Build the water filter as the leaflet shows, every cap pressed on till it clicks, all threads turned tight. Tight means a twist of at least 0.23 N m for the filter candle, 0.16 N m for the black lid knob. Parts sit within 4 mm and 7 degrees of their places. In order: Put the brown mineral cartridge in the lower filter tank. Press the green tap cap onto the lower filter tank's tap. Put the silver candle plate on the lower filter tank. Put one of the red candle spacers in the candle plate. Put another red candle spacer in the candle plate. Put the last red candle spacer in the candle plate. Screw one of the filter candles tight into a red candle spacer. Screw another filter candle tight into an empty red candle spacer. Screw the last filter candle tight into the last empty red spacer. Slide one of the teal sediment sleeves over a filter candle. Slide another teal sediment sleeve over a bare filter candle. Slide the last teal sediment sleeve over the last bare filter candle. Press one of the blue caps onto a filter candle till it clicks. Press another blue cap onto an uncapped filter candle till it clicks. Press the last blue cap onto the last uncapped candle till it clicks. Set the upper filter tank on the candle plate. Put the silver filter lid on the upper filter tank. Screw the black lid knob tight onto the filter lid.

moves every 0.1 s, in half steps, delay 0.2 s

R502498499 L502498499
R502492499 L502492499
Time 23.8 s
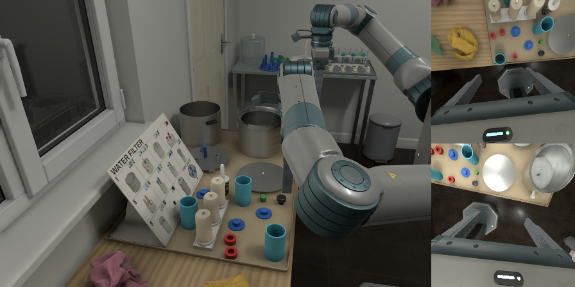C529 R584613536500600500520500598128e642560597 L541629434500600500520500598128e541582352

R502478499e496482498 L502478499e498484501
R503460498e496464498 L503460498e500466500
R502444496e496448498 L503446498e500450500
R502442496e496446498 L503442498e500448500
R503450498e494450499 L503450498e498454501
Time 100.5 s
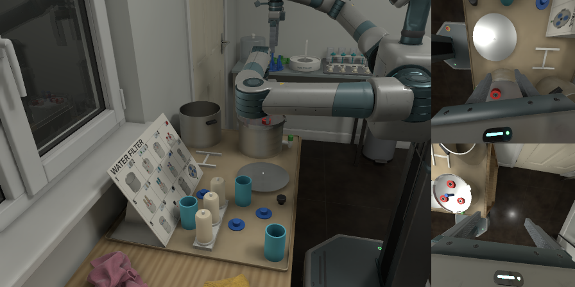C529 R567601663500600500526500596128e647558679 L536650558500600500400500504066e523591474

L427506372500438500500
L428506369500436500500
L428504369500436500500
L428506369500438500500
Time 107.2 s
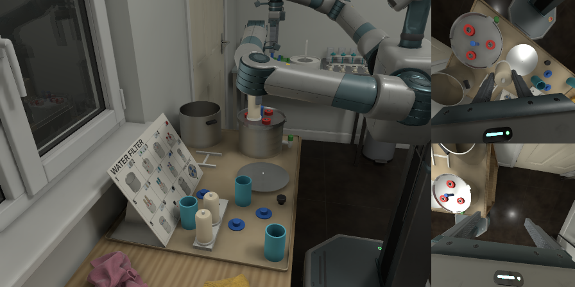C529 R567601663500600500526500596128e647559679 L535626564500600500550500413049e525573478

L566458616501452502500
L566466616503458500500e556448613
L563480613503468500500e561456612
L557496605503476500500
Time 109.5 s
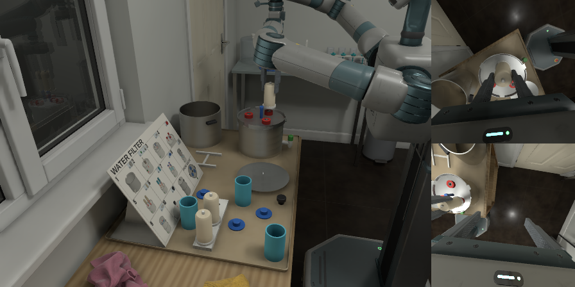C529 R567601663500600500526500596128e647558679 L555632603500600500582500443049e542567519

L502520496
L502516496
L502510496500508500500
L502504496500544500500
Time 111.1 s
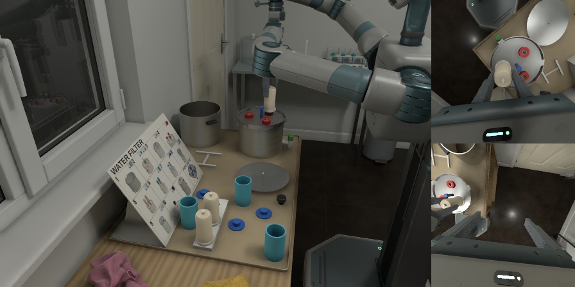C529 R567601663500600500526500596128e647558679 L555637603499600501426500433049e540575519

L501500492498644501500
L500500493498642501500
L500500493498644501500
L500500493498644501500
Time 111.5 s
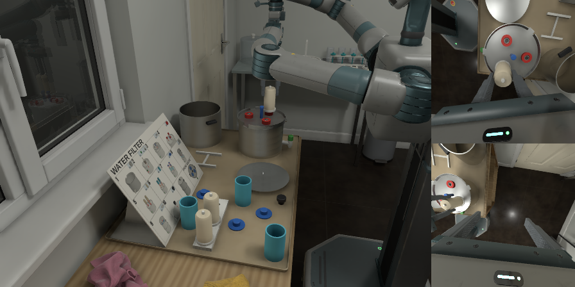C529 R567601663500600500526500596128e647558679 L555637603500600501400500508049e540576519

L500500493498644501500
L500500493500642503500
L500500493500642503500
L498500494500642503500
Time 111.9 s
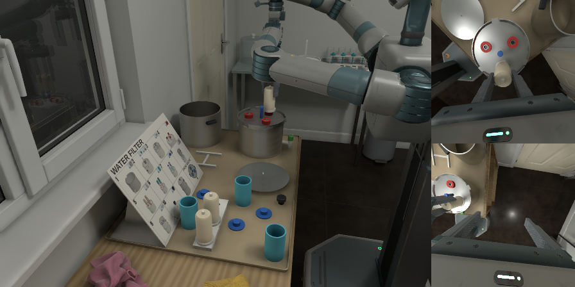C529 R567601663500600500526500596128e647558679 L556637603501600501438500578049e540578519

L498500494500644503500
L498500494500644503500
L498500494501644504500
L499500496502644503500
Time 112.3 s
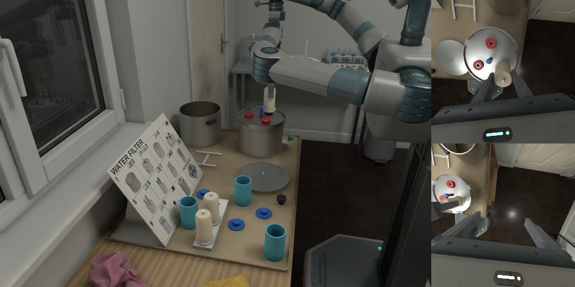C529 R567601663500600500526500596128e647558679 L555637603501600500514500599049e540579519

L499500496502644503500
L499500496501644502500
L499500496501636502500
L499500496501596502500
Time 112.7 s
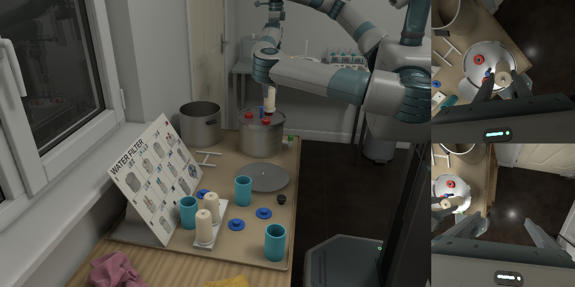C529 R567601663500600500526500596128e647558679 L555637603501600500582500558049e540580519

L500500497501554502500
hold
hold
hold
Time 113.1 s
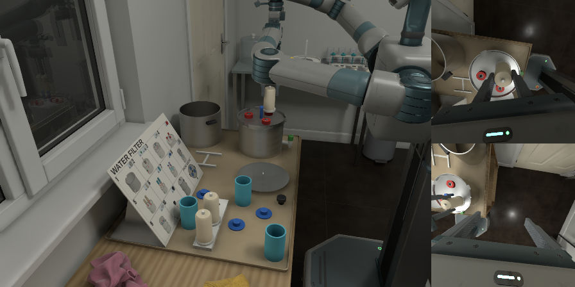C529 R567601663500600500526500596128e647558679 L555637603500600499600500500049e540580520

hold
L502496496
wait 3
L500498497500500500511
hold
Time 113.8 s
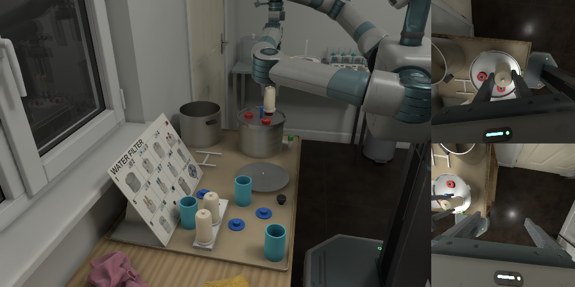C529 R567601663500600500526500596128e647558679 L555637603500600499600500497049e540580520

hold
hold
L502498499501484502500e502488499
L503500498501444502500e503468498
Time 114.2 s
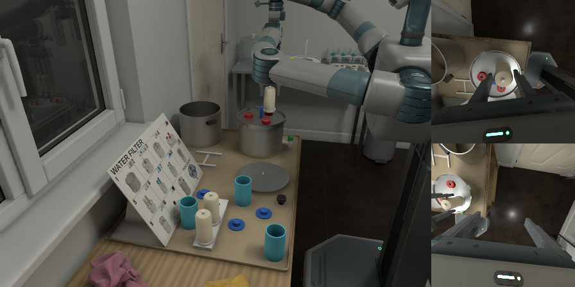C529 R567601663500600500526500596128e647558679 L555637603500600499600500497060e540580520

L502500496501404502500
L502500496501374502500
L502498496503362500500
L500498497502356499500
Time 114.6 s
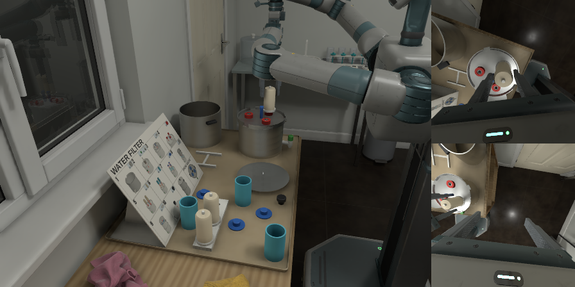C529 R567601663500600500526500596128e647558679 L555637603500600500595500530060e540576519

L502498499502354499500
L502498499502354499500
L503498498500354500500
L502498496500354500500
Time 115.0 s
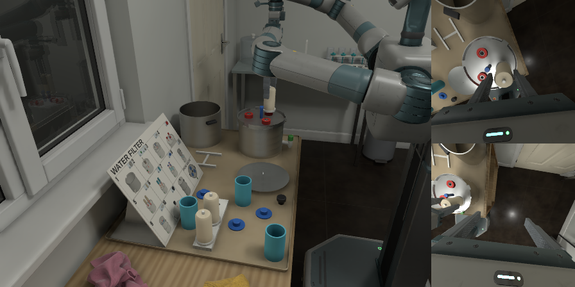C529 R567601663500600500526500596128e647558679 L555637603500600500543500590060e540574519

L502498496500354500500
L503498498500354500500
L502498499501354502500
L500498497501356502500
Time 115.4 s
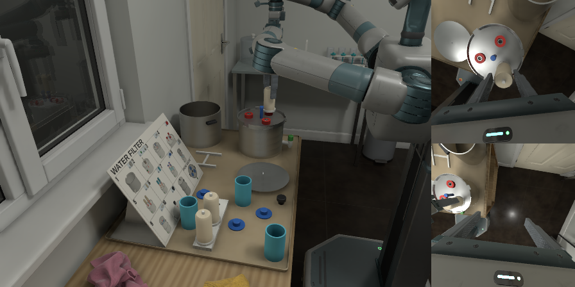C529 R567601663500600500526500596128e647558679 L555637603500600500462500592060e541571519

L502498496503358500500e500498500
L502498496502358499500
L502498496502356499500
L500498497500356500500
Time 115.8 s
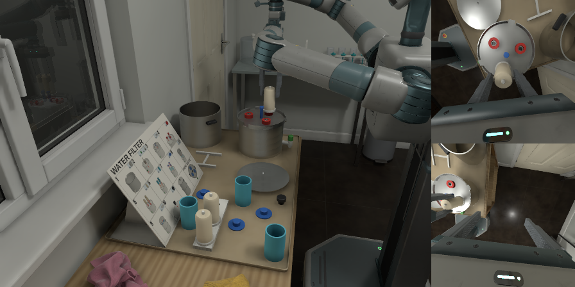C529 R567601663500600500526500596128e647558679 L555637603499600500406499535060e541569519

L502496499500354500500
L503496498501354502500
L503498498501354502500
L502498496501354502500
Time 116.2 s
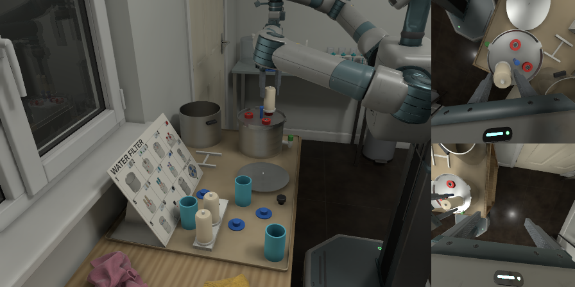C529 R567601663500600500526500596128e647558679 L555637603500600500411500454060e542567518

L500498497500362500500
L500498497502400499500
hold
hold
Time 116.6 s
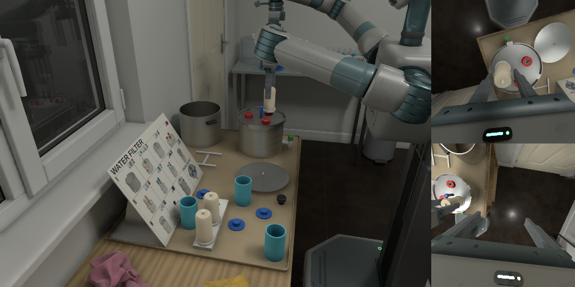C529 R567601663500600500526500596128e647558679 L555637603500600500472500404060e543563518

L502498496500496500482
hold
L502498496
hold
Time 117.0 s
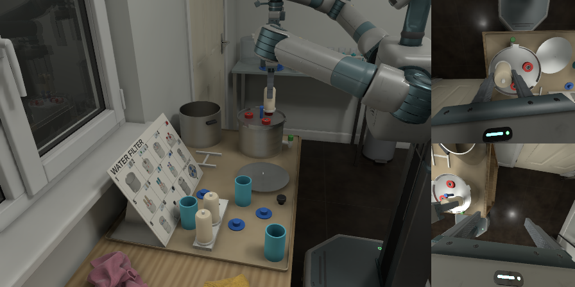C529 R567601663500600500526500596128e647558679 L555637603500600501487501401049e543562518

L501498494500508500491
L501498494498546501500
L501498494498592501500
L501498494498626501500
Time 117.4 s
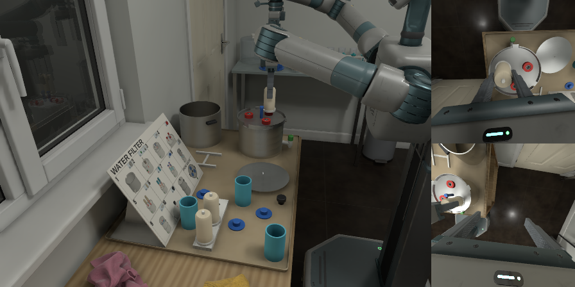C529 R567601663500600500526500596128e647558679 L555637603500600500485500401049e543562518

L501498494498642501500
L501498494498646501500
L501498494498648501500
L501498494498648501500
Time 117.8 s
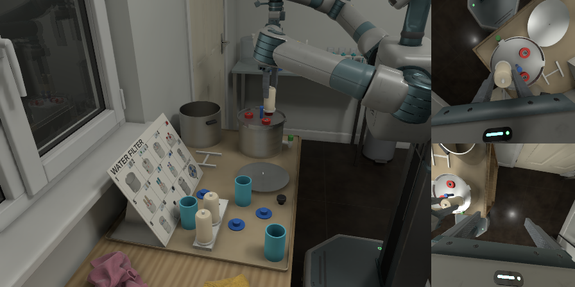C529 R567601663500600500526500596128e647558679 L555637603500600500426500433049e542565518

L501498494498648501500
L501498494501648502500
L501498494501648502500
L501498494501648502500
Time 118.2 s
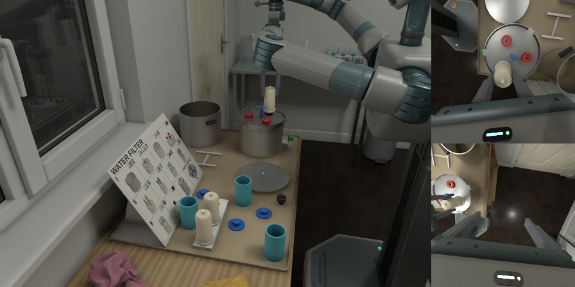C529 R567601663500600500526500596128e647558679 L555637603500600500400500510049e541569519

L501498494498648501500
L499498496498648501500
L499498496498648501500
L501498494500648500500
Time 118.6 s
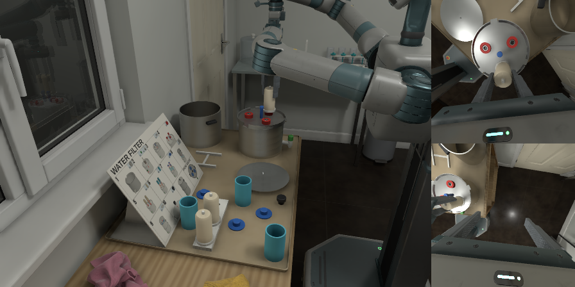C529 R567601663500600500526500596128e647558679 L555637603500600500441500580049e541572518

L501498494501648502500
L501498494500648500500
L501498494500648500500
L499498496500648500500
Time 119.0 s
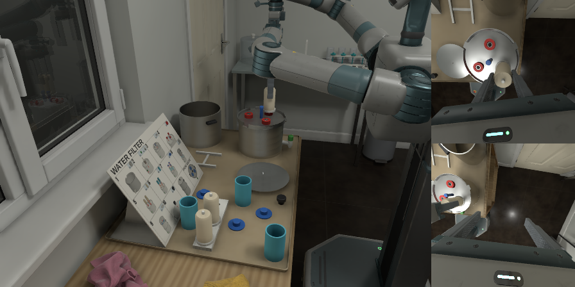C529 R567601663500600500526500596128e647558679 L555637603500600500520500598049e540575519

L502498496500648500500
L502498496500648500500
L502498496500640500500
L502496496500602500500
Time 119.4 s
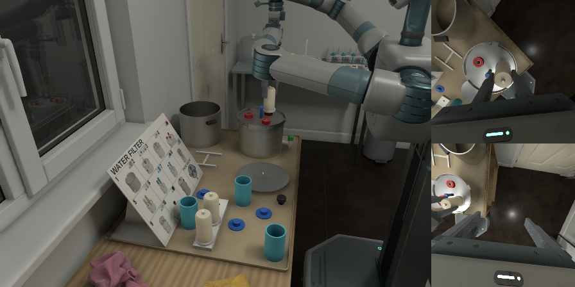C529 R567601663500600500526500596128e647558679 L555638603500600500586500551049e540577519

L502496496500556500500
hold
hold
hold
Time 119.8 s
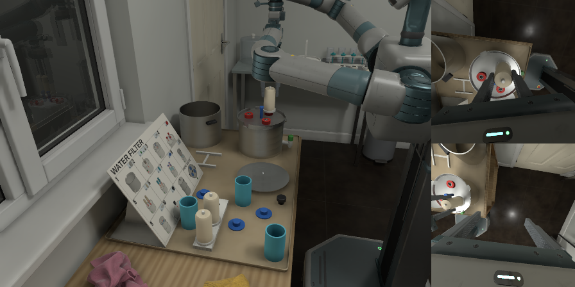C529 R567601663500600500526500596128e647558679 L555638603500600500600500499049e540578519

hold
L502496496500500500511
hold
hold
hold
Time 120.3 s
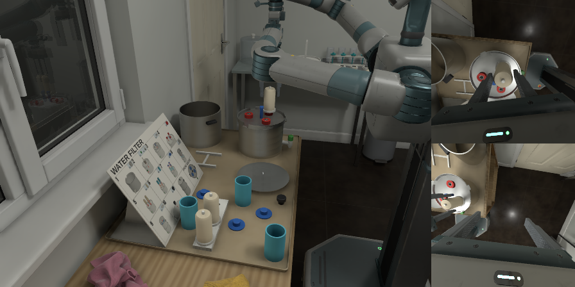C529 R567601663500600500526500596128e647558679 L555638603500600500600500498060e540578519

L500500497500474500500
L500500497500430500500
L500498497500388500500
L500498497500366500500
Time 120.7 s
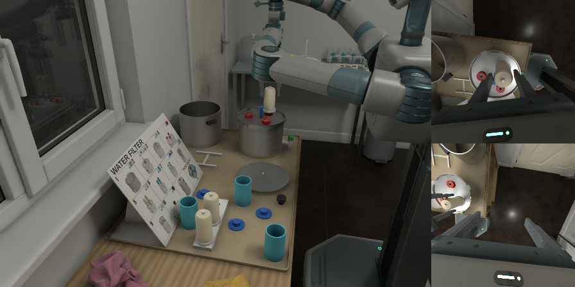C529 R567601663500600500526500596128e647558679 L555638603500600500600500504060e540578519

L503496498501358502500
L503498498501356502500
L503496498503354500500
L502498496502354499500
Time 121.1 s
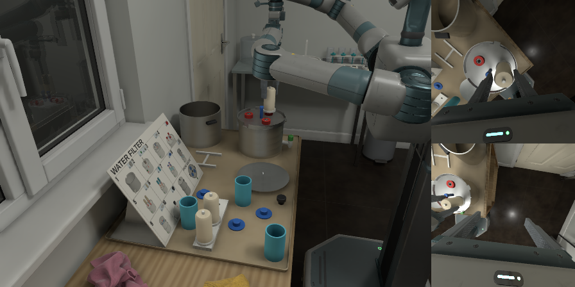C529 R567601663500600500526500596128e647558679 L555638603500600500570501571060e540576519

L500498497502354499500
L500498497500354500500
L502498499500354500500
L503498498500354500500
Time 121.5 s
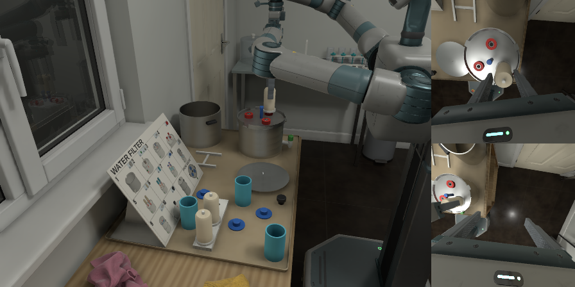C529 R567601663500600500526500596128e647558679 L555638603500600500495500600060e540575519

L503498498503354500500
L502498496503354500500
L502498496503354500500
L502496496502354499500
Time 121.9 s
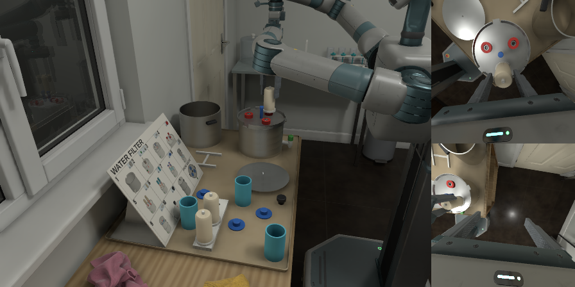C529 R567601663500600500526500596128e647558679 L555638603500600500422500563060e541572519

L500498497500354500500e508478504
L500498497500354500500
L502498499500354500500
L503496498500354500500
